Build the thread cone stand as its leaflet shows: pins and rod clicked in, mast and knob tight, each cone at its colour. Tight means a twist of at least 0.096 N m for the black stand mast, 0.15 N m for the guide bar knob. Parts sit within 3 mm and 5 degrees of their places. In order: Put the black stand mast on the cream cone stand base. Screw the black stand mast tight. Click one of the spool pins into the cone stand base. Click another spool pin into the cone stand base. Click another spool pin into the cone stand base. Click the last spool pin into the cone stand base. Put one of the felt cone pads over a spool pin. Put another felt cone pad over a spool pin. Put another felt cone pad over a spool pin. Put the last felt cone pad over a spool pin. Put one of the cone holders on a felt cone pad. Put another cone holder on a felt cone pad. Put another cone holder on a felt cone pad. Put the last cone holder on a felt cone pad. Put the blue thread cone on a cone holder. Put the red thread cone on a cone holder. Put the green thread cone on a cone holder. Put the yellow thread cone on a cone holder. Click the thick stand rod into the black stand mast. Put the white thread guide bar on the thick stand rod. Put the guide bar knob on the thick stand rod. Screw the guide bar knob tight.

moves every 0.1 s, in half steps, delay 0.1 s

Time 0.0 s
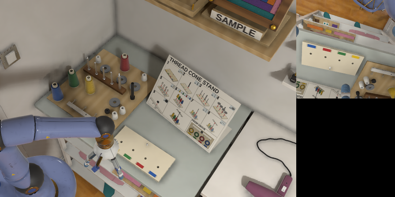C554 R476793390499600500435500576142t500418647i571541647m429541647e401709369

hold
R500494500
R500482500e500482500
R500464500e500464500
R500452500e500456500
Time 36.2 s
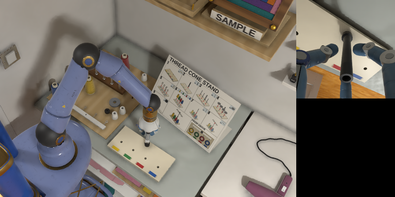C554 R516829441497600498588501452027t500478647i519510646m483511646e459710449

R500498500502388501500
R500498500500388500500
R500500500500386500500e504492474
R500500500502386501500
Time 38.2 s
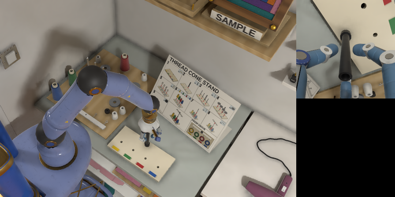C554 R516829441499600502401499510026t500478647i518511646m483511646e467705419

Rt500506499i496498500m503498500
Ri496498500
Rt500504500i496498500m503498500
Rt500504500i496498500m503498500
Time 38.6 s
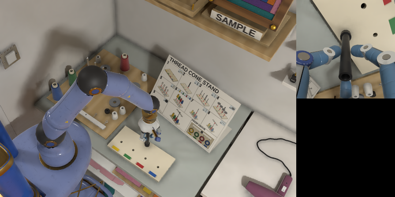C554 R516829441499600502401499510018t500484646i515509646m485509646e467705419

Rt500504500i496497500m503498500
Rt500499500i496497500m503498500
Ri500500499m503498501
Ri501500499m501499500
Rt500508497i491495495m507496496
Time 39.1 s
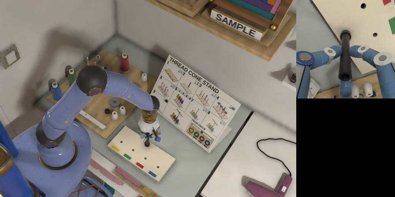C554 R516829441499600502401499511014t500484647i513507647m488507647e467705419

Rt500513494i484491491m513492491
Rt500512495i485491492m512493492
R500498500500502500500t500512494i484491491m513492491
R500498500500516500500e495498511
R500498500500538500500m513492492
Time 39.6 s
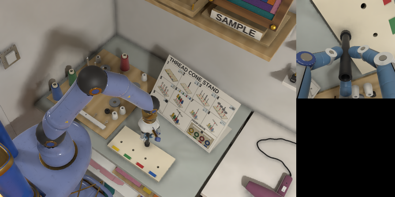C554 R516830441499600502401499511010t500486646i512507646m489506646e467705419

R499498502500568500500
R499498502499594502500
R499498502501606503500t500513493i482490489m515491490
R499498502501610503500t500515493i480489488m517490489
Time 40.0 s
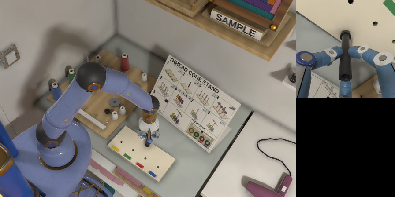C554 R516829441499600502417499556010t500486646i512507646m489506646e466705424

R498498499499610502500t500517491i478488486m519489487
R497498501498608504500
R497500501501608503500
R497500501501608503500
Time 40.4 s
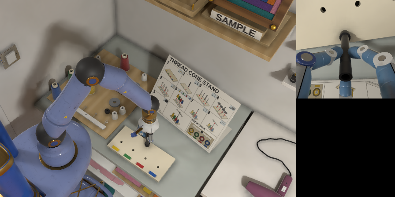C554 R516830440499600502485498599009t500487646i511506646m489506646e464705429

R497498501499608502500
R497498501498608504500e489504537
R497500501501608503500
R497500503501610503500
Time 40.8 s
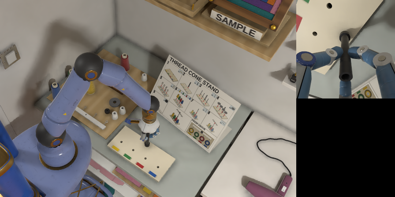C554 R516830440500600501554499584009t500487646i511507646m489506646e463706435

R497498503499610502500
R497500503498608504500
R497500503501608503500
R497500503501608503500
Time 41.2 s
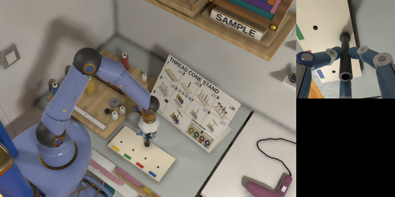C554 R516830440500600501598500518009t500487646i510507646m489506646e461707442

R497500503499608502500i480486485m519490487
R498500504498608504500e490516541
R498500504501608503500
R497500503501608503500
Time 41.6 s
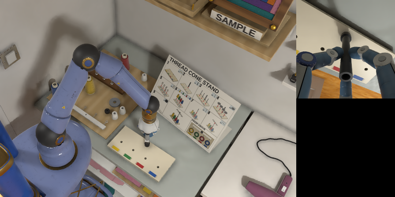C554 R516830440499600501580501440010t500488646i510508646m489507646e459710449

R497500503499610502500i479486485m520488487
R498500504498610504500e488524545
R497500503500608504500
R497500503501608503500
